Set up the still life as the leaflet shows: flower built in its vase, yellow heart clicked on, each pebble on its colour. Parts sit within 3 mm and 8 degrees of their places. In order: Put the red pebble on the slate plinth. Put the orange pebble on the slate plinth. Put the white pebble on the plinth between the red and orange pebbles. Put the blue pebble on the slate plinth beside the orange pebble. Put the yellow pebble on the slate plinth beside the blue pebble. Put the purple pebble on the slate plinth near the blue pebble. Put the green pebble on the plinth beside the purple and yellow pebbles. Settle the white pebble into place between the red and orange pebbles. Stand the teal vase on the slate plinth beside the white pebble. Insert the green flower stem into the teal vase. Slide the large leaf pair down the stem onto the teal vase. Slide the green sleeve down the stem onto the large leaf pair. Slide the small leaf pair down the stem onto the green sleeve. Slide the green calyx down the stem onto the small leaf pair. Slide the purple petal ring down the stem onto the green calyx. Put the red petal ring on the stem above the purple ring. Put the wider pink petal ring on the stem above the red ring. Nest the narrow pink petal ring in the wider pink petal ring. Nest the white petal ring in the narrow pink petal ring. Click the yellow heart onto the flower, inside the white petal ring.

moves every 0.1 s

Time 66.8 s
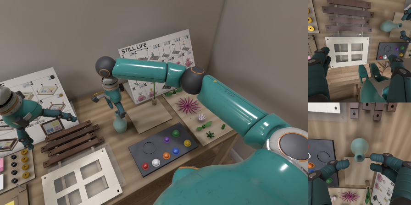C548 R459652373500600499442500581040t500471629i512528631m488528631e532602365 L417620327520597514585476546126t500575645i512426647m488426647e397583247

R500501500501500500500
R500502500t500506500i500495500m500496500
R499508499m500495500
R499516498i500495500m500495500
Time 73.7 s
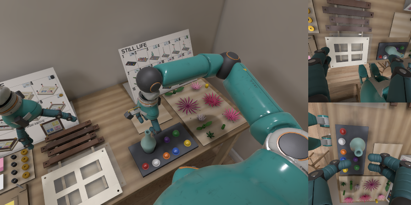C548 R493639345495600504442494581033t500475630i512524630m488524630e561596377 L417620327520597515585475546126t500575645i512426647m488426647e397582247

R500487500
hold
hold
hold
hold
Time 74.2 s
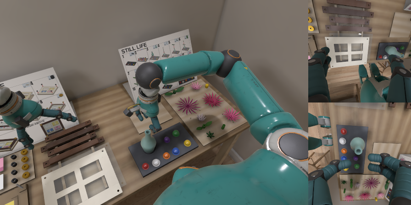C548 R493637346496600504442494581033t500475630i512524630m488524630e561594377 L417620327520597514585475546126t500575645i512426647m488426647e397583247

B500496500
B500488501
B500480501
B500474501
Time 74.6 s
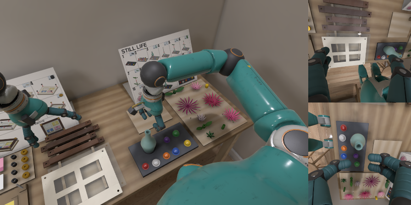C548 R498637348496600504442494581033t500475630i512524630m488524630e564594379 L422620330520597515585475547126t500575645i512426647m488426647e401583249

B501470502
B501469502
B500470502
B500474502
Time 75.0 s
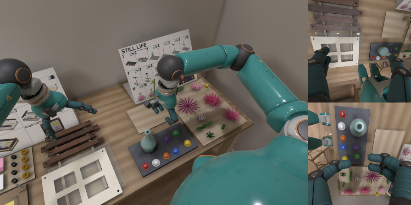C548 R509637355496600504441494581033t500475630i512524630m488524630e575594386 L433620336520597515585476547126t500575645i512426647m488426647e412583255

B500480501
B500487500
hold
hold
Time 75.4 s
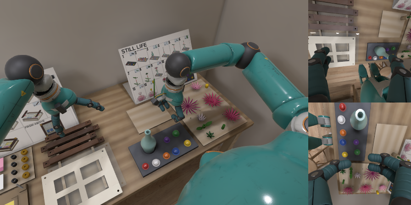C548 R513637357495600504441494581033t500475630i512524630m488524630e580594389 L438620338520597515585476547126t500575645i512426647m488426647e418583258

hold
hold
hold
hold
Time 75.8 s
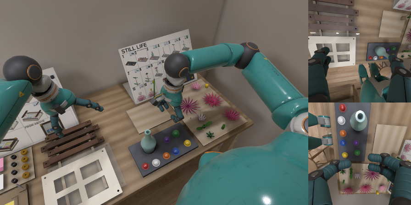C548 R513637357496600504441494581033t500475630i512524630m488524630e580594389 L437620338520597515585476547126t500575645i512426647m488426647e417583258

hold
R500498500t500501500i500499500
R500490500m500499500
R499481503t500504498i500497499m500497499e501482498
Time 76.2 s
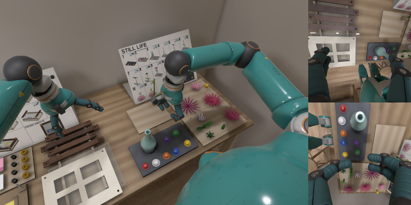C548 R513634357495600504441494580031t500476630i512523630m488524630e580593388 L437620338520597515585476547126t500575645i512426647m488426647e417583258

R496478515t500501499i500499500m500499500e503475497
R492479529499500499500t500504498i500497499m500497499e504482498
R488490541t500501501i500499501m500498501e502496500
R486500549499500499500t500501500i500498500m500498500e498503500
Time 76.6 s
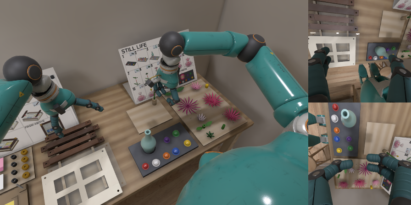C548 R509628371497600502441496581026t500479629i512521630m488521630e581586388 L437620338520597515585475547126t500575645i512426647m488426647e417583258

R485508552t500499502i500500501m500499501e495506500
R485509552500500499500
R485512551500500499500
R485511551500500499500
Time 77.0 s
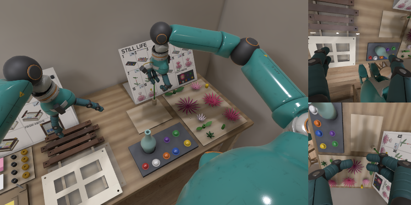C548 R503632393499600500441499581026t500478630i512521631m488521631e577589387 L437620338520597515585476547126t500575645i512426647m488426647e417583258

R486512549500500499500
R487513545
R490514533
R493512521501500500500
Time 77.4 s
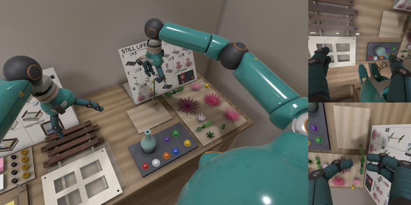C548 R498637410500600500441500581026t500478630i512521631m488521631e568592385 L437620338520597515585476547126t500575645i512426647m488426647e417583258

R497507510
hold
hold
hold
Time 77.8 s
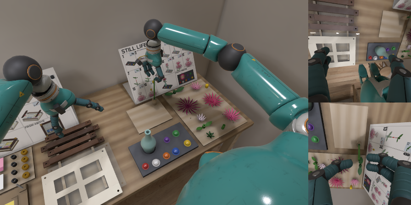C548 R498638411500600500441500581026t500478630i512521631m488521631e567592384 L437620338520597515585476547126t500575645i512426647m488426647e417583258

R497507498t500505500i500495500m500495500
R496513497
R497517497500499499500i500495500m500495500
R499515499t500503500i500495500m500495500
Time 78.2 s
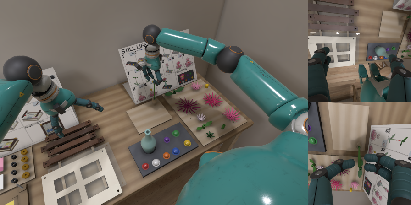C548 R497644410500600500440500580017t500482630i512516631m488516631e566595384 L437620338520597515585475547126t500575645i512426647m488426647e417583258

R499509500t500503500i500495500m500495500
R500503500t500503499i500495500m500495500
Rt500504499i500495500m500495500
Rt500504500i500495500m500495500
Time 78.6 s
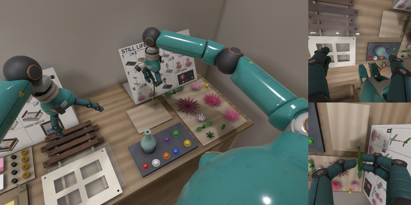C548 R497645410500600500440500580008t500486629i512511631m488510631e566596384 L437620338520597515585475547126t500575645i512426647m488426647e417583258

Rt500504500i500495500m500495500
Rt500504500i500495500m500495500
Rt500504500i500495500m500496500
Rt500504500
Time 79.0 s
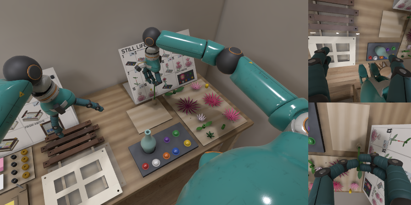C548 R497645410500600500440500580000t500490630i512505631m488506631e566596384 L437620338520597515585475547126t500575645i512426647m488426647e417583258

Rt500501499i500499499m500499499
Rt500501498m500498498
Ri500500499
Rt500503498i500498499m500496498
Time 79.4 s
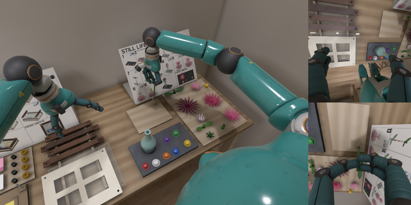C548 R497645410500600500440500580000t500490629i512504630m488506631e566596384 L437620338520597515585475547126t500575645i512426647m488426647e417583258

Rt500503499
hold
R500499500
R500491500
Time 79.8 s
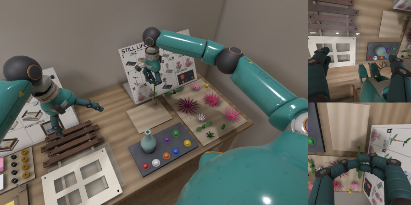C548 R497645410500600500440500580000t500491629i512503630m488505631e566596384 L437620338520597515585475547126t500575645i512426647m488426647e417583258

R500482500
R499477500m500497499e497484497
R499474499t500501499
R499468493
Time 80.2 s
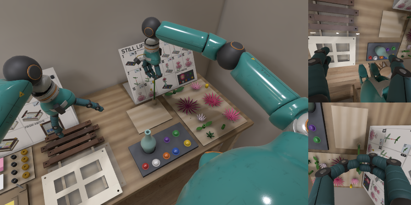C548 R497635410500600500440500580000t500491629i512503630m488505631e565590383 L437620338520597515585475547126t500575645i512426647m488426647e417583258

R498464484
R496465471
R494471459
R493477453e501483496
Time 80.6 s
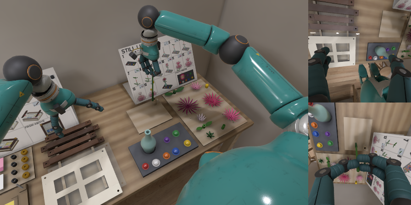C548 R494621396500600501440500580000t500491629i512503629m488505631e565584382 L437620338520597515585475547126t500575645i512426647m488426647e417583258

R492481450499500500500e500479494
R493484449e497481493
R493485449e496481491
R493485449e494481489
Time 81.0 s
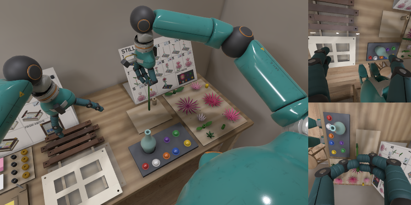C548 R491614374500600501440500580000t500491629i512503629m488505631e563575379 L437620338520597515585475547126t500575645i512426647m488426647e417583258

R492486449e491485488
R492487450e487488487
R493490454499500500500e486490487
R495492465
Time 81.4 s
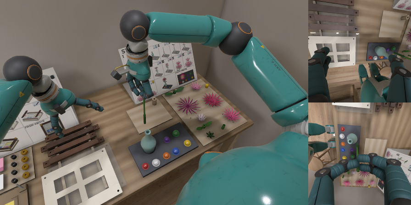C548 R488608354500600500440500580000t500491629i512503629m488505631e558569373 L437620338520597515585475547126t500575645i512426647m488426647e417583258

R497498476
R498501488
R499500497
hold
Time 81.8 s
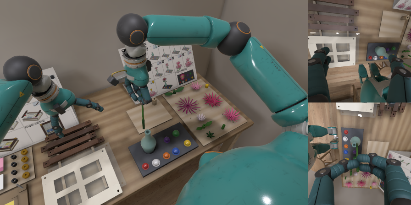C548 R487608349500600500440500580000t500491629i512503629m488505631e556568371 L437620338520597515585475547126t500575645i512426647m488426647e417583258

hold
R505501496502500500500
R509502491504500500500
R509504490505500501500
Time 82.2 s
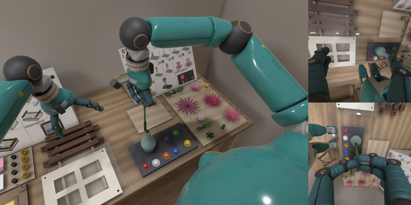C548 R490609347500600504440497580000t500491629i512503629m488505631e557567371 L437620338520597515585475547126t500575645i512426647m488426647e417583258

R507506492504500501500
R504505496
hold
hold
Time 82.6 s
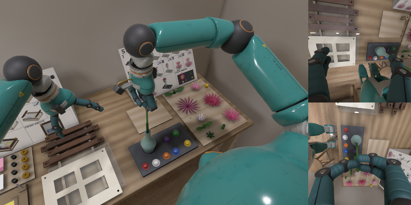C548 R491611346499600507440494580000t500491629i512503629m488505631e558567372 L437620338520597515585475547126t500575645i512426647m488426647e417583258

hold
hold
R500501500
R500503500
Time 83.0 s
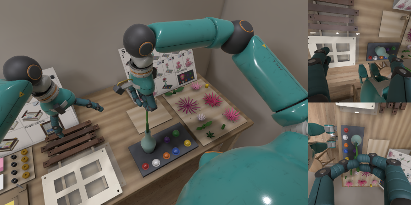C548 R491611345499600506440494580000t500491629i512503629m488505631e558567372 L437620338520597515585475547126t500575645i512426647m488426647e417583258

R500504499
R500504499
R500504500
R500505500
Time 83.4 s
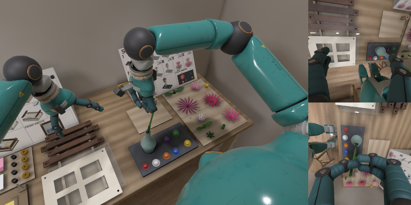C548 R491613345499600507440494580000t500492629i512503629m488503630e558568372 L437620338520597515585475547126t500575645i512426647m488426647e417583258

R500504500
Rt500501500
hold
hold
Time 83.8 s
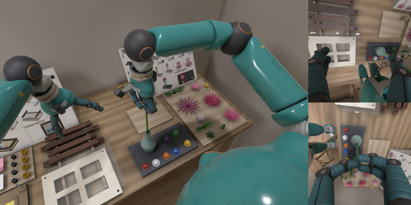C548 R491613345499600507440494580000t500492629i512503629m488503630e558568373 L437620338520597515585475547126t500575645i512426647m488426647e417583258

Rt500502499
R500499500i500499500
R500493500
R500487500t500501500
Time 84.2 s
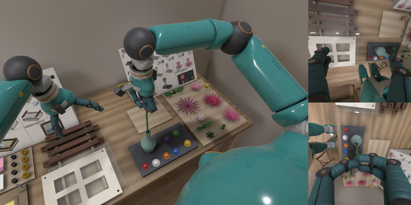C548 R491611345499600506440494580000t500493629i512503630m488503630e558568372 L437620338520597515585475547126t500575645i512426647m488426647e417583258

R497486503
R494488508
R492492511
R492496512501500500500
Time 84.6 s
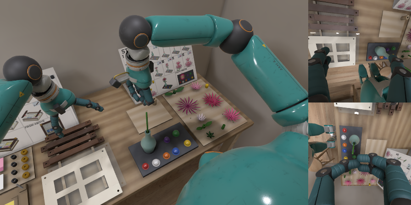C548 R488607349499600506440495580000t500492629i512503630m488503630e557566371 L437620338520597515585476547126t500575645i512426647m488426647e417583258

R495499508
R498500503
hold
hold
R501492502501497500500i500499500 L500494500
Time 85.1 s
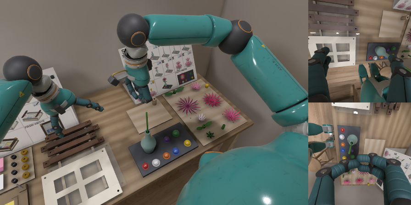C548 R488607350499600507440494580000t500493629i512503630m488503630e556566370 L437620338520597515585476547126t500575645i512426647m488426647e417583258

R503485506502494500500t500496500i500505501m500505501e505485496 L500488500499498500500
R508492517503489500500t500488501i500515501m500515501e514486502 L500487500498491499500
R513506527505484500500t500481502i500523501m500522501e520497512 L500491500497485499500
R514518531505482499500t500483500i500520500m500520500e520508517 L500494501495483498500
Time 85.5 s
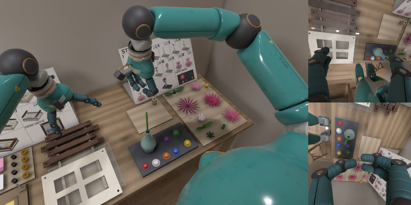C548 R491605357498599512428490569015t500482630i512514631m488514631e561563372 L437615337519597515578476558126t500575645i512426647m488426647e418581258

R513521530505482499500 L500493501495482498500
R513522529506482500500 L499491500496482498500
R513522527506482500500 L499491499496482499500
R514524527506482499500 L500492499495482499500
